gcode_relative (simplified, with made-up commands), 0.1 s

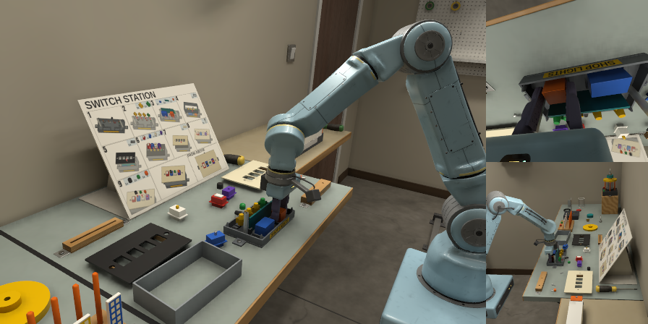R 453 206 28, 2 1 -100, -2 100 1, 35. Camera 125 903 437, 49 -80 -34, -84 -54 5

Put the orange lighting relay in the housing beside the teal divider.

G91 G1 X0.0 Y0.1 Z2.0 A0.0 B0.0 C0.0 S43.9
